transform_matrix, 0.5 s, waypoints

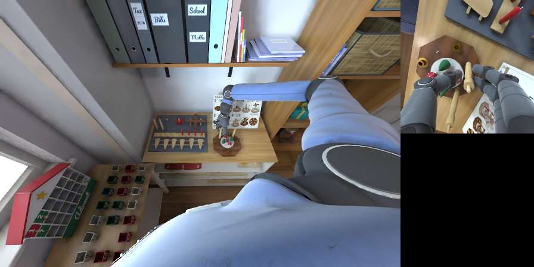R 665 -450 122, -1 1 -100, 100 -6 -1, 20, tips 0 -22 177, 15 20 178, -15 21 178. Base. Head -23 53. Camera 125 -38 979, 55 -23 -80, -39 -92 0
matrix: 0.058 0.998 -0.013 0.665 0.998 -0.058 0.005 -0.450 0.005 -0.013 -1.000 0.122; gripper: 0.020; thumb: 0.000 -0.022 0.177; index: 0.015 0.020 0.178; middle: -0.015 0.021 0.178
base: 0.000 0.000 0.000
head: -0.403 0.926

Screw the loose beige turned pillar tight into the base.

matrix: -0.799 0.601 -0.016 0.666 0.601 0.799 0.000 -0.453 0.012 -0.010 -1.000 0.123; index: 0.015 0.021 0.178
head: -0.401 0.925
